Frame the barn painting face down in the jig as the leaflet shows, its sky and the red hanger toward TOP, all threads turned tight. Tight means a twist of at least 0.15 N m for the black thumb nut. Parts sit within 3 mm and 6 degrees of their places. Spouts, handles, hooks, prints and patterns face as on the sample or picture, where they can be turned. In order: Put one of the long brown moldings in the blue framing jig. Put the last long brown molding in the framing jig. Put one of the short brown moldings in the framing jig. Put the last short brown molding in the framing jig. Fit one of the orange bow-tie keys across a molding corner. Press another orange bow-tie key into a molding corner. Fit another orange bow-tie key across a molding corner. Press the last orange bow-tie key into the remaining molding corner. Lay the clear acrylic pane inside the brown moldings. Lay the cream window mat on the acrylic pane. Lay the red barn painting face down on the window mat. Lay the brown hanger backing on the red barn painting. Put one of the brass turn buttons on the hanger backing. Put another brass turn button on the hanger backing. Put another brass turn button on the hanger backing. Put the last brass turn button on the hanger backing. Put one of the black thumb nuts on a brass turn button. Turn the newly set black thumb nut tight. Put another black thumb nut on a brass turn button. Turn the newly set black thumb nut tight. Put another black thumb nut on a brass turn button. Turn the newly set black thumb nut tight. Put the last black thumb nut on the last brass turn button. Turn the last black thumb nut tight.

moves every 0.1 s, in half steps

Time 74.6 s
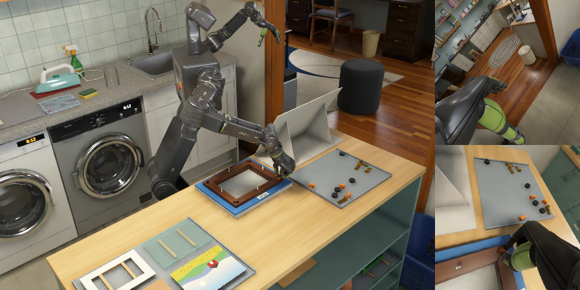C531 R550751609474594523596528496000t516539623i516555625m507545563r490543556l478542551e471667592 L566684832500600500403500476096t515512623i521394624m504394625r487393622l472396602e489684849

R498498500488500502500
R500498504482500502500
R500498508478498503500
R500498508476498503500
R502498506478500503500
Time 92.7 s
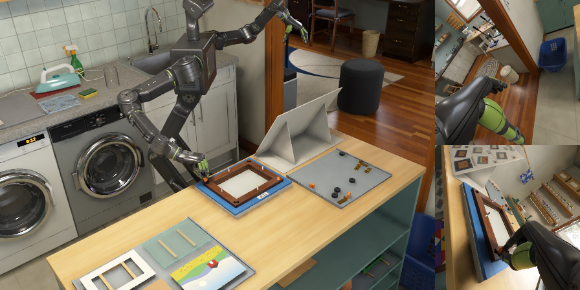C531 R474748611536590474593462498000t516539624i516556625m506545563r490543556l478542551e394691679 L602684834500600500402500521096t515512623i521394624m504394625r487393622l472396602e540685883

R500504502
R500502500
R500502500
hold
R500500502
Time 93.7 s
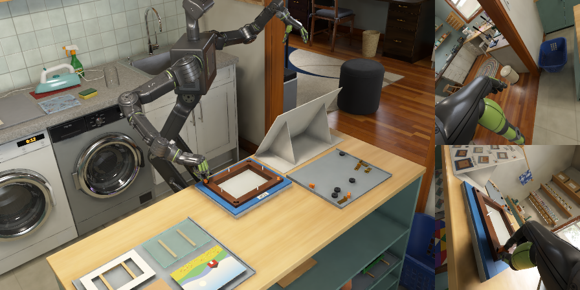C531 R474750611537589474592461498000t516539624i516556625m506545563r490543556l478542551e394694680 L602684834500600500402500521096t515512623i521394624m504394625r487393622l472396602e540685883

R500498502
hold
hold
hold
hold
hold
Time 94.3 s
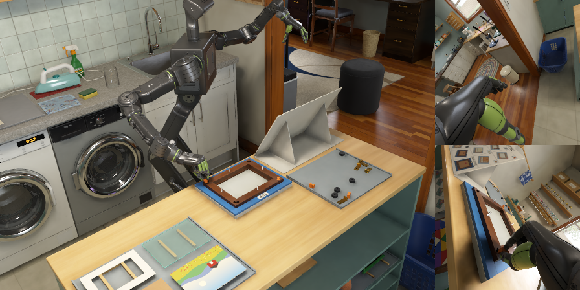C531 R474750611537589474592461498000t516539624i516556625m506545563r490543556l478542551e394694680 L602684834500600500402500521096t515512623i521394624m504394625r487393622l472396602e540685883

R500496502498500498500t501512496
R502494502496502498500t501517494i503483493
R506494502i503482493
R510498502t502518493
R508502502
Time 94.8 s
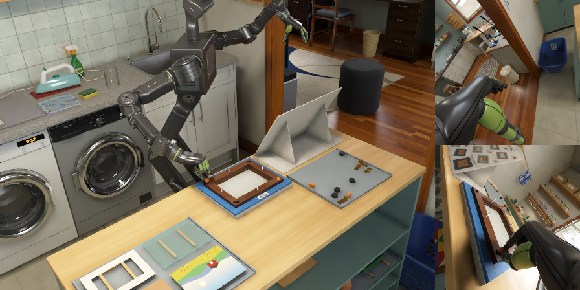C531 R476750611538588472592460498000t515539624i516556626m506545563r490543556l478542551e394694681 L602684834500600500402500521096t515512623i521394624m504394625r487393622l472396602e540685883

R504504502
R500504502
hold
R500500502
R500500504
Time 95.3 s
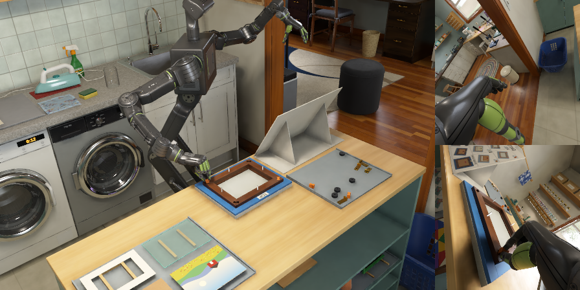C531 R476751612538588472592460498000t515539624i516556626m506545563r490543556l478542551e394695680 L602684834500600500402500521096t515512623i521394624m504394625r487393622l472396602e540685883

R500498504506500498500
R500498502512500498500
R500498496518500498500
R498498494520500497500
R498498494522500497500
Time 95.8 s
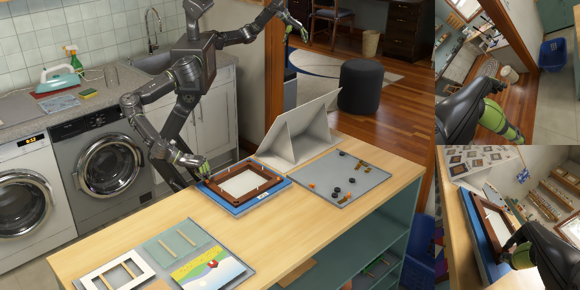C531 R476751611540590485591459492000t515539624i516556626m506545563r490543556l478542551e396695678 L602684834500600500402500521096t515512623i521394624m504394625r487393622l472396602e540685883

R498498494522500497500
R496498498514500498500
R494498500504500500500
R494498500500500504500
R496498500500500510500
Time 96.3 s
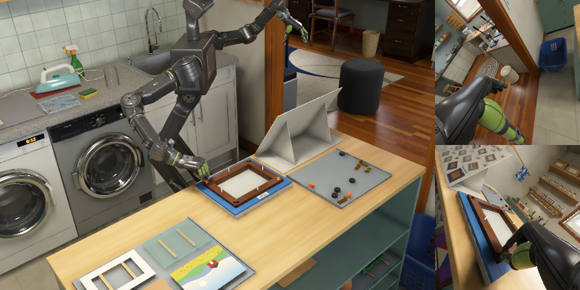C531 R475751611539592492591460489000t515540624i516557626m506545563r490543556l478542551e398693675 L602684834500600500402500521096t515512623i521394624m504394625r487393622l472396602e540685883

R500498500502500516500
R502498500503500522500
R504498500501500526500
R506498500499500528500
R506498500501500528500
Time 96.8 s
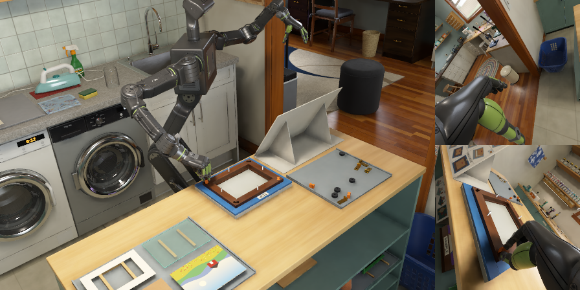C531 R476751611518598494597481489000t515540624i516557626m506545563r490543556l478542551e400681669 L602684834500600500402500521096t515512623i521394624m504394625r487393622l472396602e540685883

R506498498503500528500e531436465 Le500502500
R506500498503500526500
R508500500503500524500
R506502500503500520500
R504502500500498514500
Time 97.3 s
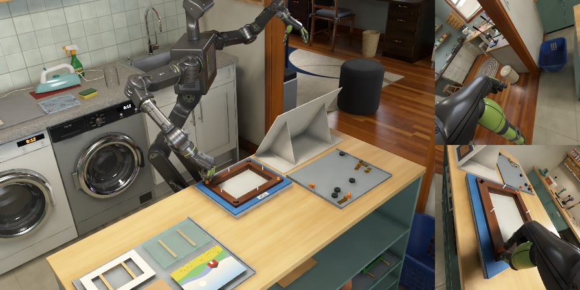C531 R477752611497600496599502489000t515540624i516557626m506545563r490543556l478542551e409668661 L602684834500600500402500521096t515512623i521394624m504394625r487393622l472396602e540685883

R502500500500496502500t502514495i503484494
R498500502500494492500t501509497i502489496m500500499
R496500502498498486500t501507498i501491497
R496500502498504486500i501491497
R498498502
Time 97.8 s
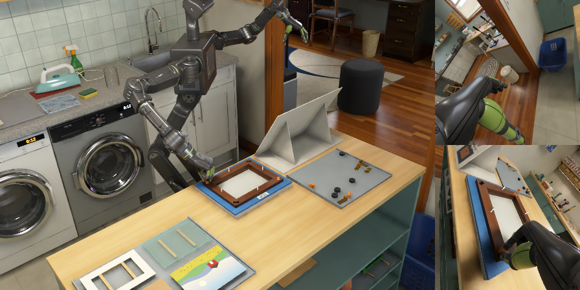C531 R477752611504600495599496490000t516539624i516557626m506545562r490543556l478542551e407671663 L602684834500600500402500521096t515512623i521394624m504394625r487393622l472396602e540685883

hold
hold
hold
hold
hold
R502500500
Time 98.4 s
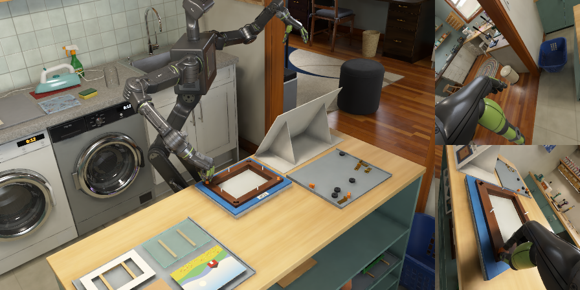C531 R477752611505600495599495489000t516538625i516556626m506545562r490543556l478542551e406671663 L602684834500600500402500521096t515512623i521394624m504394625r487393622l472396602e540685883

hold
Rt501510497i502490497
Rt501512496i502489496
Rt501514495i502487495
Rt501507498i501493498
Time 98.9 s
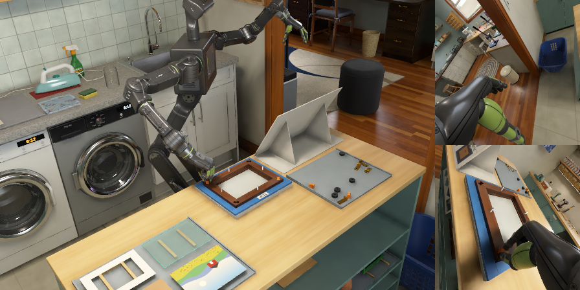C531 R477752610505600495599495489000t516538625i516556626m506545562r490543556l478542551e407671663 L602684834500600500402500521096t515512623i521394624m504394625r487393622l472396602e540685883

Rt500499500i500501500
R500500502t500498500i500503500
Rt500495500i499504500
Rt500492500i499507500m500500502r500499502l500499501
Rt500491500i499505500m500499507r500497503l501497503
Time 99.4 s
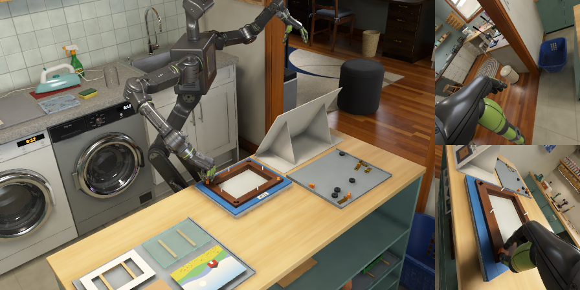C531 R477752611505600495599495489004t515534624i515562626m506545564r490542557l478541552e407671663 L602684834500600500402500521096t515512623i521394624m504394625r487393622l472396602e540685883

Rt500492500m500499505r500498506l500498505
Rt500493501m500499507r500499504l500499503
R498498502m500500505l500500502
R498496502m500500505r500500502l501500502
R498492500502502502500
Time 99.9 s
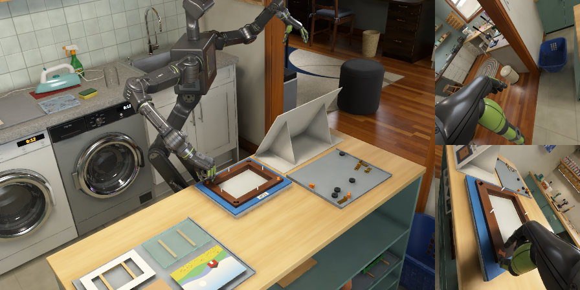C531 R477752611504600495599495489012t515527625i515564626m507543573r490540562l479539557e407671663 L602684834500600500402500521096t515512623i521394624m504394625r487393622l472396602e540685883

R502484498508502506500t499499500m500500502r500500502
R502478500508500508500t500503500r500500502l500500502
R502474502r500500502
R500478502t500503500r500500502l500500502
R498486502500500500500
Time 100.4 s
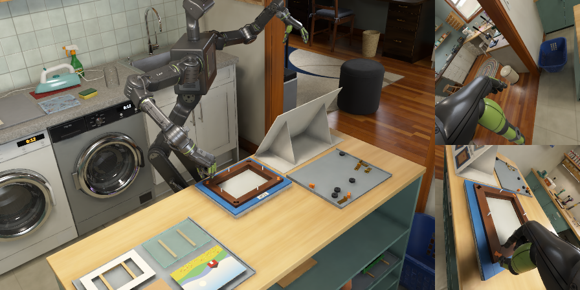C531 R477747610500600500599500488009t515530625i515564626m507543574r490540565l479539559e408668662 L602684834500600500402500521096t515512623i521394624m504394625r487393622l472396602e540685883

R498494502
hold
hold
R484498502
R470500503
R472504503
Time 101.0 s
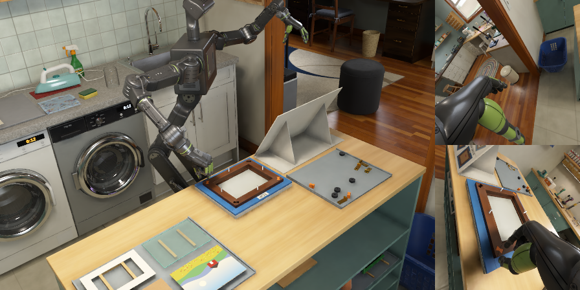C531 R474747611500600500599500489009t515530625i515564626m507543574r490540566l479539560e407668663 L602684834500600500402500521096t515512623i521394624m504394625r487393622l472396602e540685883

R486510502
R496516500
R500518500
R500518502
R500516502
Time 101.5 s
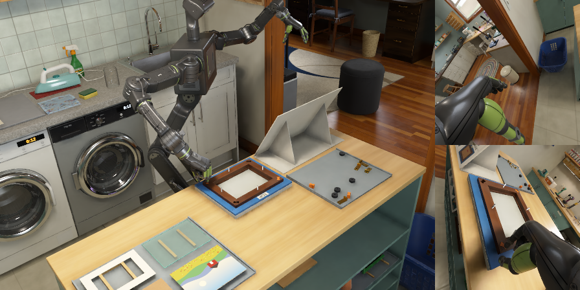C531 R472752611500600500599500488009t515530625i515564626m507543574r490540566l479539560e406670663 L602684834500600500402500521096t515512623i521394624m504394625r487393622l472396602e540685883

R500514502
R498516502
R496520502
R496524502
hold
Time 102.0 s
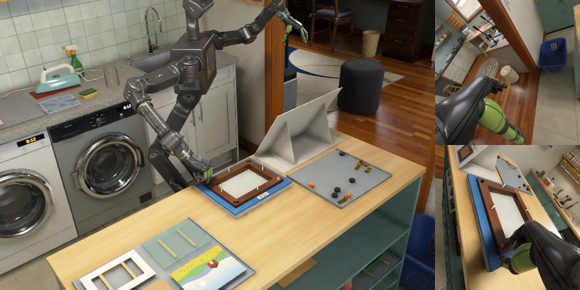C531 R473753610502600499599498488007t515530625i516561625m507543574r490540566l479539560e407672663 L602684835500600500402500521096t515512623i521394624m504394625r487393622l472396602e540685883

Ri499504501
hold
Ri499505502
R492520502i499506502
R492506502e506486496
R494486502i499507502e502478500
R498458500
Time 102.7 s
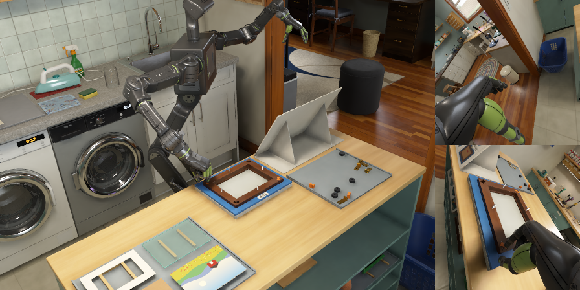C531 R472751610501600500599499488010t515530625i515566626m507544574r490540566l479539560e407670663 L602684834500600500402500521096t515512623i521394624m504394625r487393622l472396602e540685883

R500434500i500500501
R500436504i500497499
R500454506
R500476504
Ri500499500
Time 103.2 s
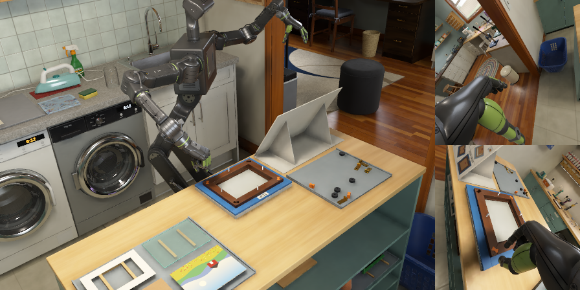C531 R472739611500600500599500489009t515530625i515564625m507544574r490540566l479539560e405664665 L602684834500600500402500521096t515512623i521394624m504394625r487393622l472396602e540685883

hold
hold
hold
B499495503
B497486509
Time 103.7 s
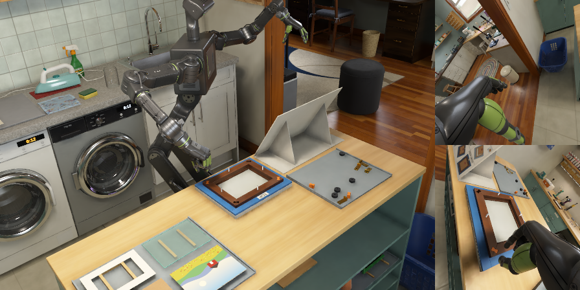C531 R473739610500600499599500489008t515530625i515563626m507543574r490540566l479539560e405664665 L601684835500600500402500521096t515512623i521394624m504394625r487393622l472396602e540685882

R498500498 B495476516
B494467521
B493459526
B491452531
B490446535
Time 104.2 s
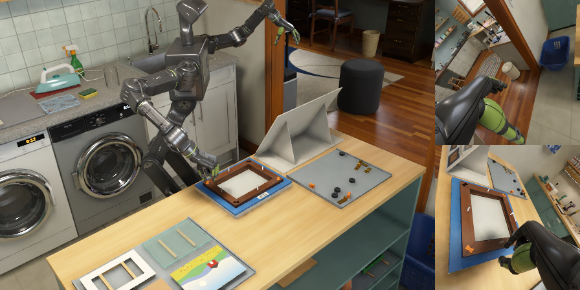C531 R480739594500600500600500497008t515530625i515563626m507543574r490540566l479539560e408665643 L589684828500600500401500513096t515512623i521394624m504394625r487393622l472396602e524685871

B490442538
B490441539
B490440539
B490441538
B490444537
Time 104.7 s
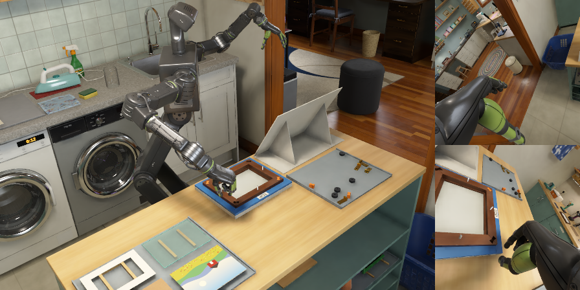C531 R495740568500600500599500512008t515530625i515563626m507543574r490540566l479539560e417664606 L570684816500600500400500498096t515512623i521394624m504394625r487393622l472396602e499685849

B490448534
B491454530
B493461525
B495470520
B496479514
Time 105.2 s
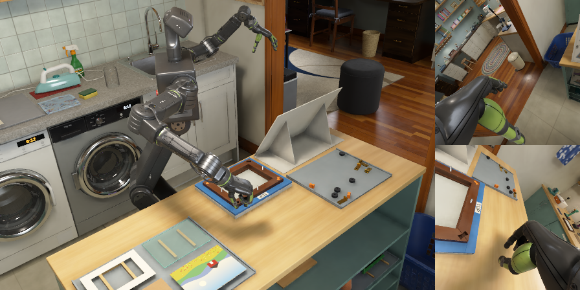C531 R508740551500600500598500522008t515530625i515563626m507543574r490540566l479539560e427664581 L557684804500600500401500488096t515512623i521394624m504394625r487393622l472396602e482685831

B498489507
hold
hold
hold
hold
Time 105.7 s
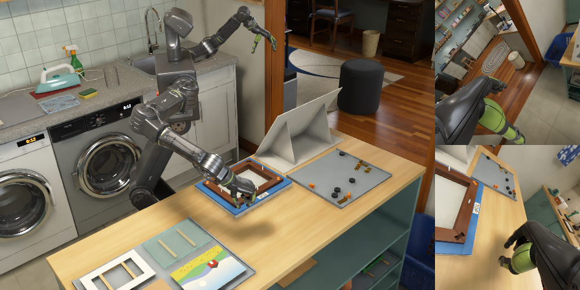C531 R510739550500600499597500523008t515530625i515563626m507543574r490540566l479539560e428664578 L556684805500600500401500487096t515512623i521394624m504394625r487393622l472396602e481685829

hold
hold
hold
hold
hold
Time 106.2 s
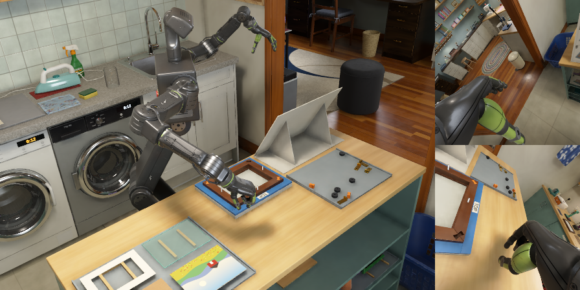C531 R510740549500600500597500523008t515530625i515563626m507543574r490540566l479539560e428664578 L556684803500600500401500487096t515512623i521394624m504394625r487393622l472396602e481685828

R520494509500504500500
R544490517500508500500
R573484526500512500500
R593482534500514500500
R607482539500516500500
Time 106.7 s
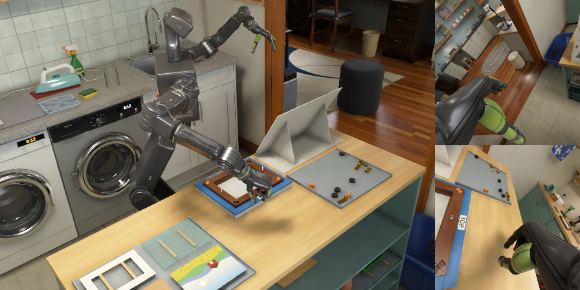C531 R527737555500600500599500514008t515530625i515563626m507543574r490540566l479539560e437661575 L556684804500600500401500487096t515512623i521394624m504394625r487393622l472396602e481685828

R609482539498518500500
R609482539498518500500
R607486539500518498500
R607490539500518498500
R607492539500518498500
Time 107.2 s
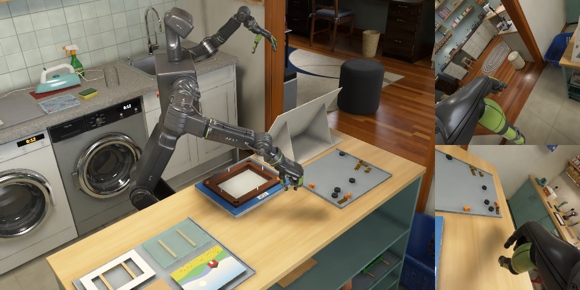C531 R557734566499600500600501498008t515530625i515563626m507543574r490540566l479539560e459662572 L556684804500600500401500487096t515512623i521394624m504394625r487393622l472396602e481685828

R607494539500520498500
R607498539500520498500
R609502539500518500500
R609504539500518500500
R607506539498518500500
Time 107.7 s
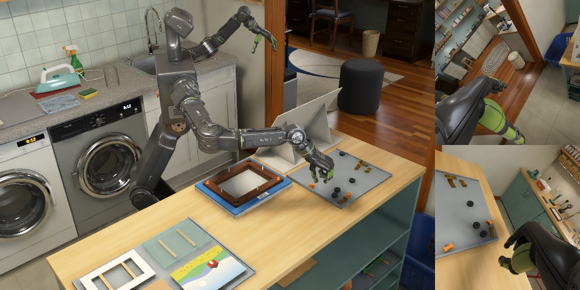C531 R584735575499600501598501483008t515530625i515563626m507543574r490540566l479539560e484684575 L556684804500600500401500487096t515512623i521394624m504394625r487393622l472396602e481685828

R607508539498518498500e614558559
R607510541498518498500e614540571
R603516539498516498500e610522579
R587536534498514500500e592516582
R567552524496512498500e574518576
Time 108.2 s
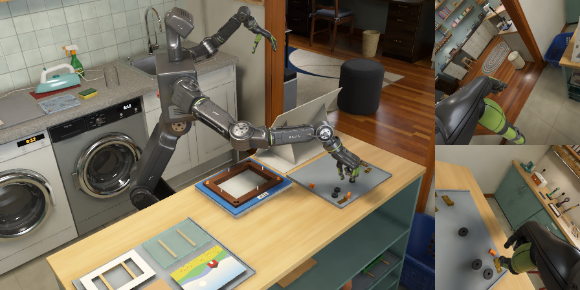C531 R612741585499600501594501467008t515530625i515563626m507543574r490540566l479539560e512694594 L556684804500600500401500487096t515512623i521394624m504394625r487393622l472396602e481685828

R536554513
R510542502
R498522496
hold
R498498500500500500500
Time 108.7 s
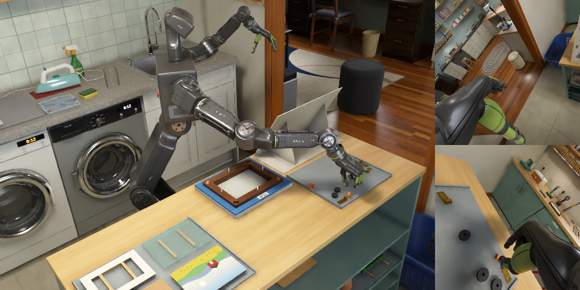C531 R617750586500600500593500465008t515530625i515563626m507543574r490540566l479539560e517698601 L556684804500600500401500487096t515512623i521394624m504394625r487393622l472396602e481685829

hold
R498496502
R496498500
R490506492500504500500
R486518488500506500500
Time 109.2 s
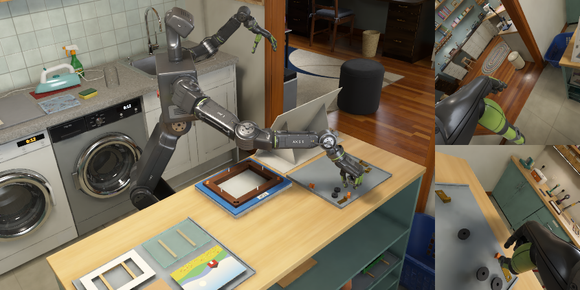C531 R616752586500600500593500463008t515530625i515563626m507543574r490540566l479539560e517698601 L556684804500600500401500487096t515512623i521394624m504394625r487393622l472396602e481685829

R488524490
R492526496
R496524500
R498520502
R498510502
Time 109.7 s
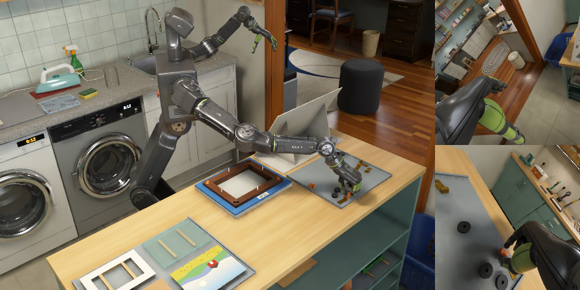C531 R615759585500600500593500462008t515530625i515563626m507543574r490540566l479539560e517701601 L556684804500600500401500487096t515512623i521394624m504394625r487393622l472396602e481685829

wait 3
R496498500
R496498500
R494498498
hold
R496496500
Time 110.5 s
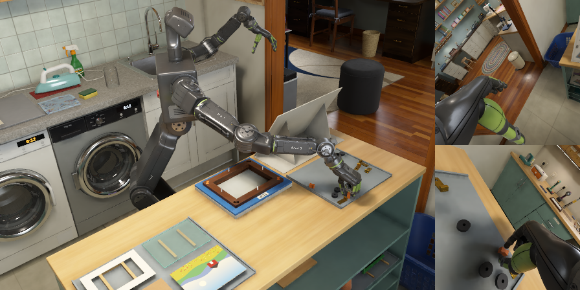C531 R614759584500600500593500462008t515530625i515563626m507543574r490540566l479539560e516701601 L556684804500600500401500487096t515512623i521394624m504394625r487393622l472396602e481685829

hold
hold
Rt500506500i501494500
hold
Rt500506500i501493500
Rt500506500i501494500
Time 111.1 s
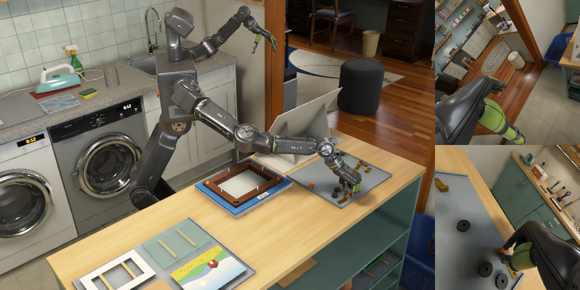C531 R615759584500600500593500462000t515536625i516557626m507543574r490540566l479539560e516701601 L556684804500600500401500487096t515512623i521394624m504394625r487393622l472396602e481685829

Rt500506500i501494500
Rt500504498i500495498
Rt501508496i501491496m500500498r500500498l500500498
Rt501513494i502487494m500500497r500500497l501500497
R498486502t502514495m500500497
